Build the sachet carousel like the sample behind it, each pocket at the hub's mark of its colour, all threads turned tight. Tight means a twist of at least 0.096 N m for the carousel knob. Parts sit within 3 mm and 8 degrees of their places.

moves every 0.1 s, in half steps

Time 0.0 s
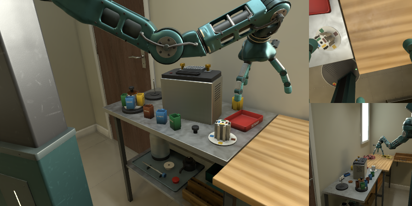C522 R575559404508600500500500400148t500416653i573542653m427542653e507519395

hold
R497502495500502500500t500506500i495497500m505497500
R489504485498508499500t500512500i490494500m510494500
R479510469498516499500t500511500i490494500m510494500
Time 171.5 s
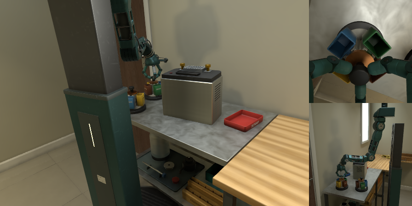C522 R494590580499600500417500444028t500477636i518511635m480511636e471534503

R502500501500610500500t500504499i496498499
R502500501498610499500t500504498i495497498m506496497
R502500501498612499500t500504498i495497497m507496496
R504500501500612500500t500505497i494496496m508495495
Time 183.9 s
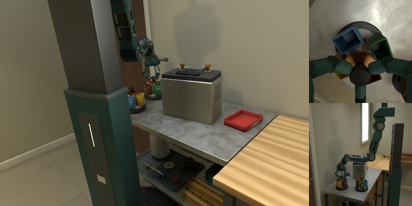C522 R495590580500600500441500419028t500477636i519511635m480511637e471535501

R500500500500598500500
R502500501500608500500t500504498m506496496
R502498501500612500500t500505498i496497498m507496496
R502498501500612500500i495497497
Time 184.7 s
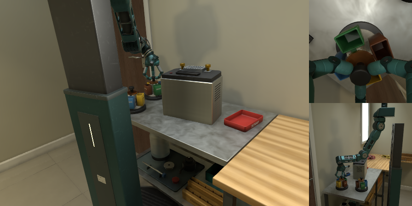C522 R494590580501600500416501555027t500478636i518511635m481511636e472526524

R503498500499520502500i501500500m499500500
R503500500500478503500t500498500i501501500m498501500
R501502498500446503500t500497500i501501500m498501500
R500502500502426501500t500497500i501501499m497502500
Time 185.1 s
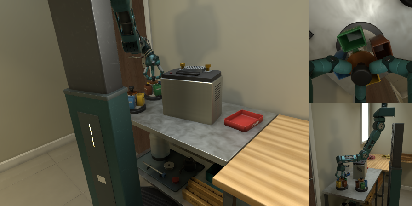C522 R495590580500600500407500537032t500475636i521512636m479512636e472526522

R500500500500416500500t500497500i502501499
R500500500500412500500
R500500500500412500500
R498500499502414501500i501501501
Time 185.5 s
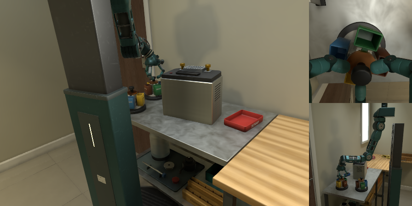C522 R495590580500600500404500473036t500473636i522513635m477513636e470531512

R498500499502414501500
R501500498500414500500
R503500500501434498500t500500501
R500500500501468498500
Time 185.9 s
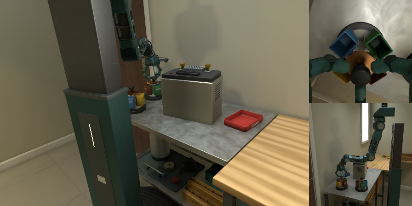C522 R495590580500600500430500428037t500473636i523513636m477514636e471534503

hold
hold
hold
Rt500505500i496498501m504498500
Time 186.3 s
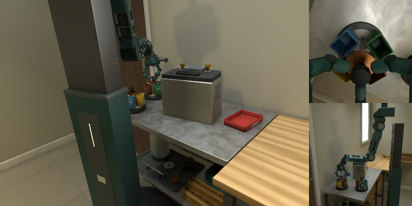C522 R495590580500600500431500427037t500473637i523513636m477513636e471534502

R501500498500504500500
R501500498500510500500t500505500i496498500m504498500
R500500500500516500500t500503500i496498500m501500500
R500500500500532500500t500500499i497499499m503498499
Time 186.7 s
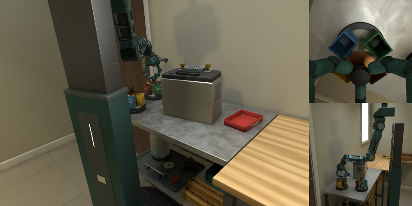C522 R495590580500600500425500434028t500478637i519511637m479512637e471534503

R500502500499548502500t500503496i493496495m508496495
R500502500500556500500t500507494i489494492m512493492
R502500501500558500500t500507496
R502498501500556500500t500506497i491495494m510494494
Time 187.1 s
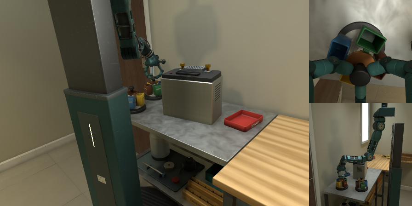C522 R494591580500600500405500470026t500479635i517510635m481511635e470533508

R502498501500556500500
R502498501500556500500t500507496i490494493m512493493
R502498501500556500500t500508496i489493493m513492492
R502498501500556500500
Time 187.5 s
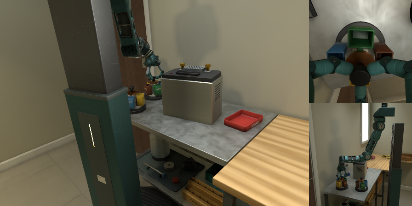C522 R494591580500600501401500511025t500479635i517510635m481511635e470530515

R503498500500556500500
R503498500499556502500t500507496m512493493
R504498501499554502500
R504498501500534500500
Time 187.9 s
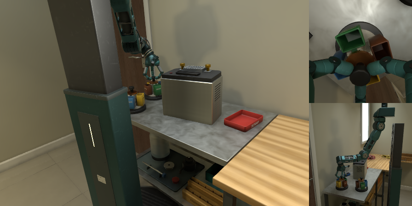C522 R494591580500600500412500548025t500479635i517510635m481511636e471526523

R503498500500512500500t500506496i490494493m511493493
hold
Ri490494494m510493493
Rt500506497m510493493
Rm510493493
R501500498500500500500m510493493
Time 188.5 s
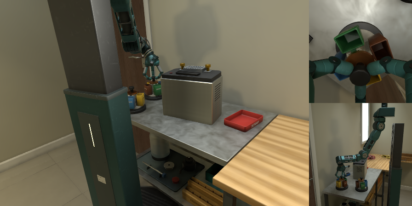C522 R494591580501600500413500550026t500479635i517510636m481511636e472526524

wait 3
Rt500505497i492495495m509494494
Rt500502499i496498498m504497498
Rt500499500i500500501m500500501
Rt500499500i501500500m499500500
Rt500498500i501501500m499501500
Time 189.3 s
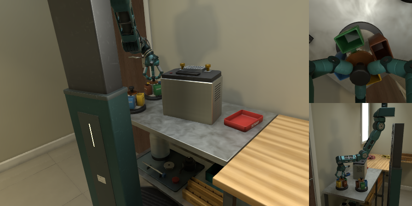C522 R494590580501600500414501550028t500477636i518511636m480512637e472526524

Rt500498499i502501499m498501499
Rt500496500i504502500m497502500
Rt500496501i506503500m496502500
hold
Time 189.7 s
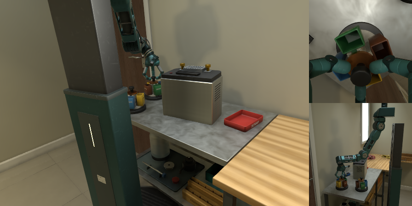C522 R495591580501600500413501550036t500474636i522513636m477514636e472526523

Ri502501500m499501500
Rt500499500
hold
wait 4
R500498503
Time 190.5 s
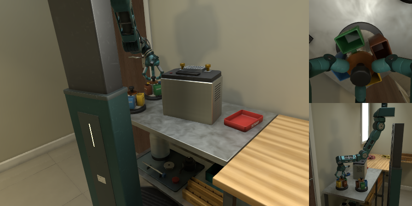C522 R494591580501600500413500550040t500472636i524514636m475514636e472526523

hold
hold
hold
R500500500500466500500t500501500m501499500
R502500501499432502500
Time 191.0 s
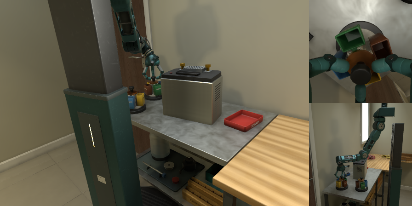C522 R494590581500600500409500542040t500472636i524514636m475514636e471526522

R501498498500416500500
R501498498502416501500
R501500498500418500500
R501500498500424500500t500502500i498499500m502499500
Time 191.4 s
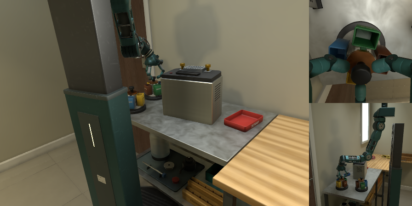C522 R495590580500600500402500481038t500473636i524514636m476514636e470531512

R500500500501454498500t500504500i496498500m504498500
Rt500504500m504498500
R500500500500506500500t500504500i496498500m504498500
R500500500500516500500t500503500i496498500m504498500
